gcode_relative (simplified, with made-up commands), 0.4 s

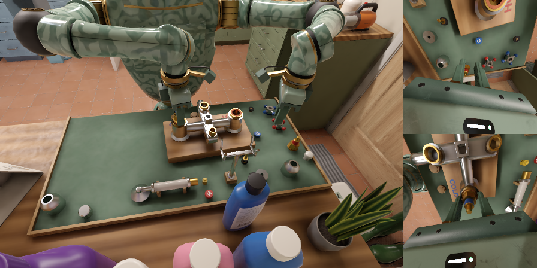R 461 3 1018, 0 0 -100, 99 13 0, 37. L 519 287 1031, -1 0 -100, -91 42 0, 22. Base. Camera 892 -19 1440, -63 13 -76, 17 98 3

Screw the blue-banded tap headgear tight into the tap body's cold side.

T1 G91 G1 X-0.4 Y0.5 Z-0.6 A0.1 B-0.2 C43.6 S36.7
